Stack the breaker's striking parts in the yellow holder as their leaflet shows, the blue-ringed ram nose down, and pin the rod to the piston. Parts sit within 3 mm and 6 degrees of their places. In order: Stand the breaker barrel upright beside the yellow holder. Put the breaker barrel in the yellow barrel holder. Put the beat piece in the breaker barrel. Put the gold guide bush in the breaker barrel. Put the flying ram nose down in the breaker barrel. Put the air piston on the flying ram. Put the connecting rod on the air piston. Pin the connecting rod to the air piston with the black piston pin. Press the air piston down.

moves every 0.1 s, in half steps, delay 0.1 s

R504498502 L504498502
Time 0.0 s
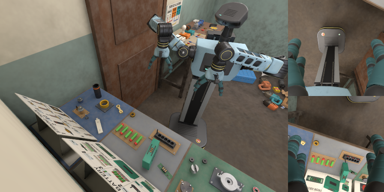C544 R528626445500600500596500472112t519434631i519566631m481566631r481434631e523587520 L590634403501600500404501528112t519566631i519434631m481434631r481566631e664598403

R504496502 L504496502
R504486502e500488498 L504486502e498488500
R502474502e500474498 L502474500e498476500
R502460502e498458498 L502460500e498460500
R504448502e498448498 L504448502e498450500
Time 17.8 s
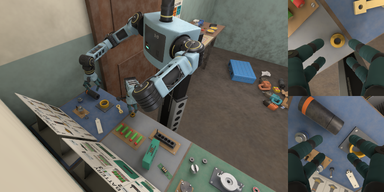C544 R411677456495600505599505509045t519469631i519530631m481530631r481470631e445618524 L484689415500600500476500597039t519528631i519473631m481473631r481528631e506598351

R444520555512420504500m500504500
R445520553512422504500t500495500i500506500m500506500r500494500
R449522552512428504500
R451522548510434503500t500495500i500505500m500505500r500495500
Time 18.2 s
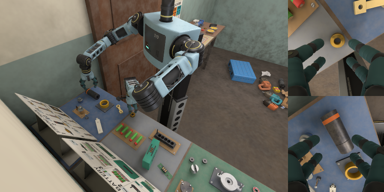C544 R402681465490599508585504552055t519464631i519535631m481535631r481464631e444614527 L484689415500600500476500597039t519528631i519473631m481473631r481528631e506598351

R460522541510446501500t500497500
R467520534508456501500
R477520525508464501500
R482520518506470501500m500501500
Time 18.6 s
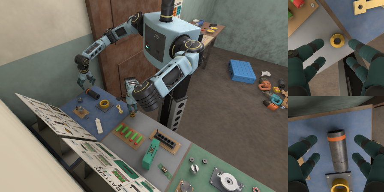C544 R395685471488599509567501574061t519461631i519538631m481538631r481461631e444613528 L484689415500600500476500597039t519528631i519473631m481473631r481528631e506598351

R491516511
R498508504502490502500
hold
hold
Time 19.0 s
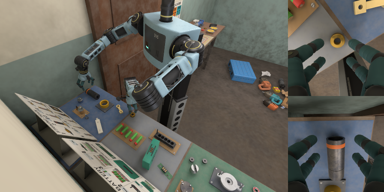C544 R394687473487599510560500580061t519461631i519538631m481539631r481461631e444613528 L484689415500600500476500597039t519528631i519473631m481473631r481528631e506598351

hold
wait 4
R504510497
R506524497t500501500i500499500m500499500r500501500
R507540495t500505500i500493500m500493500r500506500
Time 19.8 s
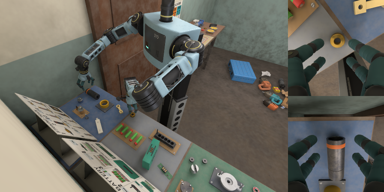C544 R394688473486599510560500580061t519461631i519538631m481539631r481461631e444613527 L484689415500600500476500597039t519528631i519473631m481473631r481528631e506598351

R507548495t500501500i500499500m500499500r500501500
R504548497t500506499i500491499m500491499r500509499
R504546499t500506500i500494500m500494500r500506500
R504536499t500503500i500499500m500498500r500502500
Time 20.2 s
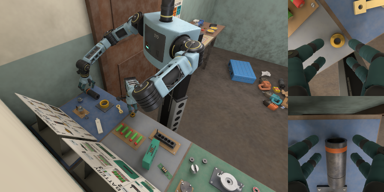C544 R394695472487599510560500580051t519466631i519533631m481533631r481466631e445616525 L484689415500600500476500597039t519528631i519473631m481473631r481528631e506598351

R504528501t500506500i500491499m500491499r500509499
Rt500504500i500496500m500496500r500505500
Rt500505500m500499500r500501500
R502502500t500504500i500497501m500501500r500499500
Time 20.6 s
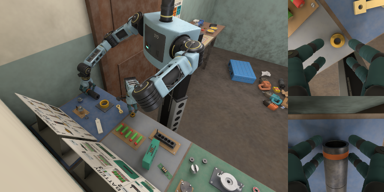C544 R394700472486599510560500580039t519472631i519527630m481530631r481470631e445618524 L484689415500600500476500597039t519528631i519473631m481473631r481528631e506598351

Rt500504499i500493499m500492498r500509498
Rt500510497i500483495m500480495r500521495
Rt500516495i500474490m500470490r500531490
Rt500514495m500470489r500531489
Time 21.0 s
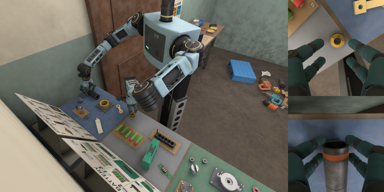C544 R394700472486599510560500580021t519480629i519517628m481529631r481471631e445618523 L484689415500600500476500597039t519528631i519473631m481473631r481528631e506598351

Rt500507498i500489495m500472491r500528490
R502492500t500488505i500522508m500495501r500506500
R502482498t500487505i500523508m500494500r500507500
R502472498t500489504i500521507m500493500r500508500
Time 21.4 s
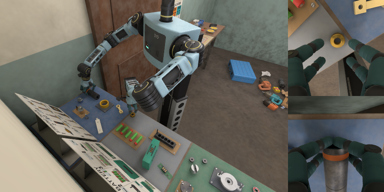C544 R394700472486599510560500580012t519483629i519511627m481529631r481470631e445618524 L484689415500600500476500597039t519528631i519473631m481473631r481528631e506598351

R502464498i500508502m500491499r500510499
R504460499m500490499r500511499
R504460501m500490499r500509498
R502460500m500493499
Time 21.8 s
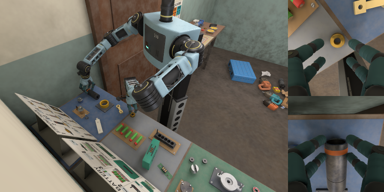C544 R394695472486599510560501580032t519476631i519524631m481523631r481477631e445615526 L484689415500600500476500597039t519528631i519473631m481473631r481528631e506598351

R502462500m500501500r500499500
R502466500m500504500r500496501
R502470500
R502478498m500503500r500497500
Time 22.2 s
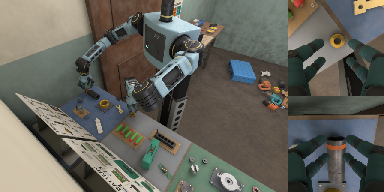C544 R394689472486599510560500580032t519476631i519524631m481522631r481478631e444613528 L484689415500600500476500597039t519528631i519473631m481473631r481528631e506598351

R502486498
hold
hold
hold
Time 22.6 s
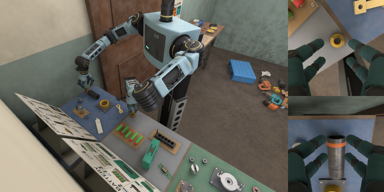C544 R394687472486599510560500580032t519476631i519524631m481524631r481476631e444613528 L484689415500600500476500597039t519528631i519473631m481473631r481528631e506598351

R504502499498500498500t500499500i500501500m500501500r500499500
R506508497497500496500t500497500i500503500m500503500r500497500
R513516494491500489500
R518522488486500480500t500496500i500504500m500504500r500496500
R524526483479500473500r500497500
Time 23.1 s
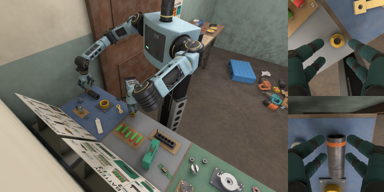C544 R395688471490599507560500580037t519474631i519527631m481526631r481474631e444614527 L484689415500600500476500597039t519528631i519473631m481473631r481528631e506598351

R527528481476500469500t500496500i500504500m500505500r500495500
R524530483478500471500
R520532486481500475500t500495500i500505500m500505500r500495500
R513534490r500496500
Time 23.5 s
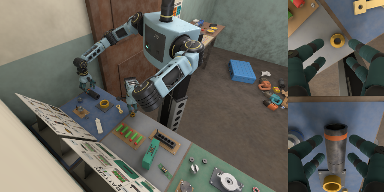C544 R399694468507600495560500580045t519470631i519530631m481531631r481470631e445616525 L484689415500600500476500597039t519528631i519473631m481473631r481528631e506598351

R508534497493500493500t500495500i500505500m500504500r500495500
R506534499t500497500m500503500
R504530501t500507500i500494500m500494500r500506500
R502524500t500512500i500488500m500488500r500512500
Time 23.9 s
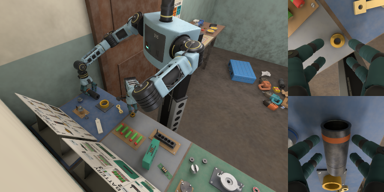C544 R400700467513599491560500580054t519465631i519535631m481534631r481465631e445618523 L484689415500600500476500597039t519528631i519473631m481473631r481528631e506598351

R502516498t500512500i500488500m500488500r500512500
Rt500504499i500494499m500493499r500506499
R504506501t500514495i500476492m500476492r500522493
Rt500525490i500462483m500461482r500537484
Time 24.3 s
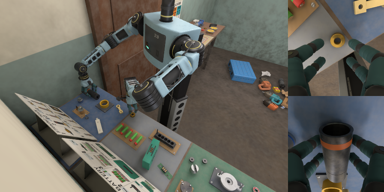C544 R400702467512599490560500580042t519471632i519530632m481530632r481471631e445619522 L484689415500600500476500597039t519528631i519473631m481473631r481528631e506598351

Rt500528489i500459480m500458479r500541480
Rt500526490
R502500500i500461481
hold
hold
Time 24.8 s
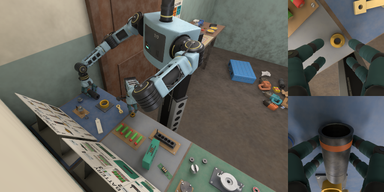C544 R400702467513599490560500580038t519473630i519527631m481528631r481472631e445619521 L484689415500600500476500597039t519528631i519473631m481473631r481528631e506598351

R502496500505500507500
R500492500509500511500
R500486500512498518500
R498480502517498522500
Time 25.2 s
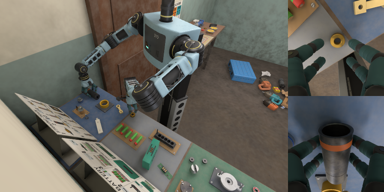C544 R400702467509599493560500580038t519473630i519527631m481528631r481472631e445619522 L484689415500600500476500597039t519528631i519473631m481473631r481528631e506598351

R498478502521496527500
R498476500522496531500
R498476500522496531500
R500476498522496533500
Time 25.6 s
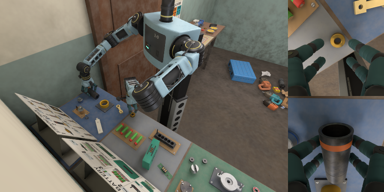C544 R399698468493600504558500581038t519473630i519527631m481528631r481472631e445617524 L484689415500600500476500597039t519528631i519473631m481473631r481528631e506598351

R502478498522496531500
R502478496522496533500
R504480497522496531500
R504480497522496531500
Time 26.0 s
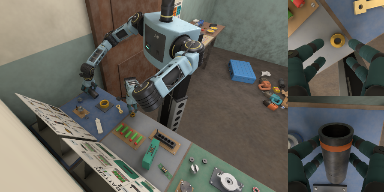C544 R399695468476596516556500583038t519473630i519527631m481528631r481472631e445617524 L484689415500600500476500597039t519528631i519473631m481473631r481528631e506598351

R506482497520496531500
R506484497518496531500
R506486497515496524500
R504490497512498518500
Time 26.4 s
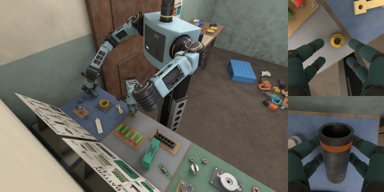C544 R399692467460588525554501584038t519473630i519527631m481528631r481472631e445618522 L484689415500600500476500597039t519528631i519473631m481473631r481528631e506598351

hold
R502496498503500506500
R502496500
hold
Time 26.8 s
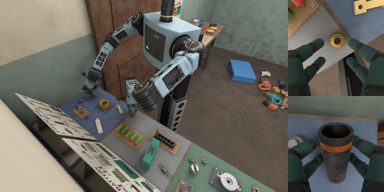C544 R399691467456586528554500584038t519473630i519527631m481528631r481472631e445619521 L484689415500600500476500597039t519528631i519473631m481473631r481528631e506598351

hold
R504496499503500504500
R506496497505500507500
R511494495508498513500
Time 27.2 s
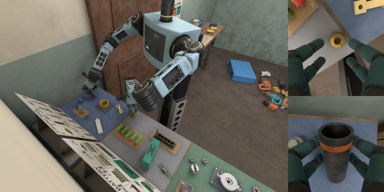C544 R399691467455585529554500584038t519473630i519527631m481528631r481472631e445619520 L484689415500600500476500597039t519528631i519473631m481473631r481528631e506598351

R515492492512498518500e492498481
R519490490513496522500e487494472
R520490488515496526500e484492466
R520492488517496526500e487496462
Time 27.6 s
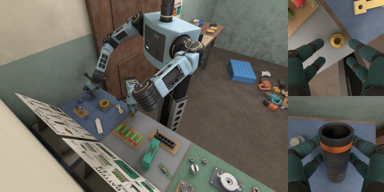C544 R401690466445577533552500585038t519473630i519527631m481528631r481472631e443618517 L484689415500600500476500597039t519528631i519473631m481473631r481528631e506598351

R522494489517496526500e484492454
R522494489517496526500e481488447
R522496489517496526500e481486443
R522496489517496526500e486490440
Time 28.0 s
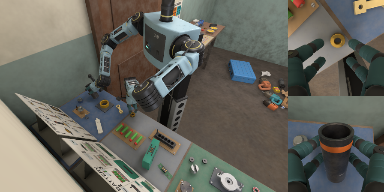C544 R404689464433564539550500586037t519473630i519527631m481528631r481472631e441617509 L484689415500600500476500597039t519528631i519473631m481473631r481528631e506598351

R522498489517496526500e492494438
R521498491517496526500e498500437
R521500491517496526500e502504438
R521500491515498526500e508508441
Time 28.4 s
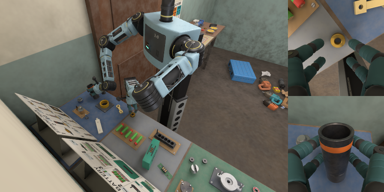C544 R407688462424549542548500588037t519474630i519527631m481528631r481472631e440616499 L484689415500600500476500597039t519528631i519473631m481473631r481528631e506598351

R519502490515498526500e512512441
R519502492513498524500e515514447
R517502492511496522500e516514456
R519502492508496515500e515510466
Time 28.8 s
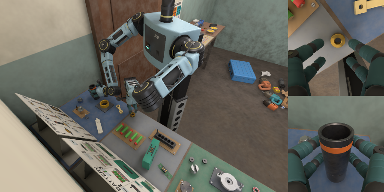C544 R410689460417534544547499588037t519474630i519527631m481528631r481472631e442619491 L484689415500600500476500597039t519528631i519473631m481473631r481528631e506598351

R521502491505496509500e510504473
hold
R511498495t500523492m500458479r500541480
hold
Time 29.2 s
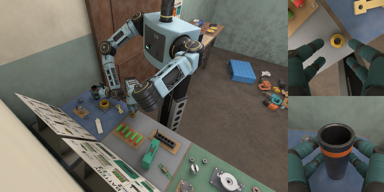C544 R412689459415530544545499589035t519475630i519526630m481528631r481472631e443619487 L484689415500600500476500597039t519528631i519473631m481473631r481528631e506598351

R506498499
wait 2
Rt500512497i500480494m500477493r500522493
Rt499500500i500500501m500499500r500499500
Rt500498500i500502500m500502500r500498500
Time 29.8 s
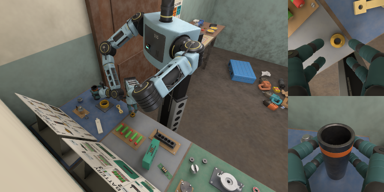C544 R413689459415530544546499589036t519474630i519526630m481529631r481471631e443619487 L484689415500600500476500597039t519528631i519473631m481473631r481528631e506598351

Rt500496500i500504500m500504500r500496500
Rt500496500i500504500m500504500r500496500
Ri500503500r500497500
Rr500499500
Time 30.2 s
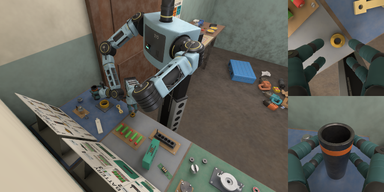C544 R413689459415530544545499589045t519470630i519531631m481533631r481467631e443619487 L484689415500600500476500597039t519528631i519473631m481473631r481528631e506598351

Rt500498501i500502500r500499500
Rt500496501i500504500m500502500r500497500
Rt500496501i500504500m500502500
Rr500498500
hold
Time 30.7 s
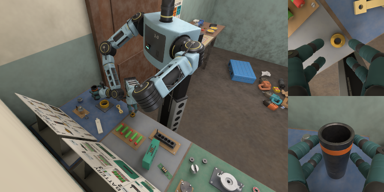C544 R413689459415530544545499589054t519465631i519535631m481535631r481464631e443619487 L484689415500600500476500597039t519528631i519473631m481473631r481528631e506598351

R502498500498500498500t500497500i500503500m500503500r500497500
R502496500497504494500i500503500e494488499
R502496500492508487500t500496500i500504500m500504500r500496500e486478498
R500494500488516480500e482470498
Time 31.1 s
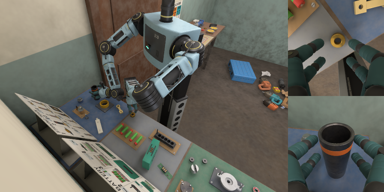C544 R413689459417533544547499588059t519462631i519538631m481538631r481462631e442618487 L484689415500600500476500597039t519528631i519473631m481473631r481528631e506598351

R500494500485524476500t500496500i500504500m500504500r500496500e478462497
R500492500483530474500e477456493
R500492498479534473500t500497500i500504500m500504500r500497500e478458497
R500492498479536473500
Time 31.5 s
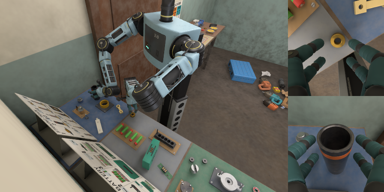C544 R413688459430549552559500580067t519458631i519541631m481541631r481459631e439611486 L484689415500600500476500597039t519528631i519473631m481473631r481528631e506598351

R500492498479536475500
R500492500479536477500r500499500
R498492500477538479500
R498492500476538481500
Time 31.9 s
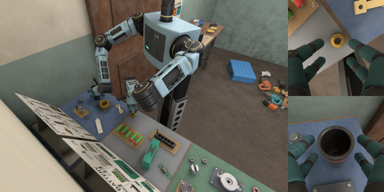C544 R413688459449564558575500566069t519457631i519543631m481543631r481458631e437608489 L484689415500600500476500597039t519528631i519473631m481473631r481528631e506598351

R498494500476538483500
R500494502476538485500
R500494502476540487500
R500494502476540487500
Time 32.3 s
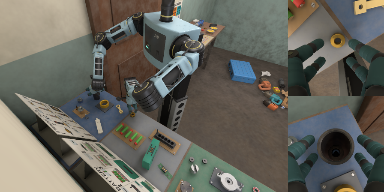C544 R413687459469576557588500548069t519457631i519543631m481543631r481457631e435607494 L484689415500600500476500597039t519528631i519473631m481473631r481528631e506598351

R500494502473540488500
R500494502473540490500
R500494502473540492500
R500494502474540495500
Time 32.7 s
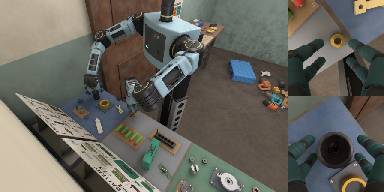C544 R413687459487586550597500526070t519457631i519543631m481543631r481457631e435607499 L484689415500600500476500597039t519528631i519473631m481473631r481528631e506598351

R500494502474540497500t500501500i500499500m500499500r500501500
R500494502474540497500
R502494502474540499500t500502500i500496500m500497500r500504500
R502494502474540499500t500508499i500487499m500487499r500513499
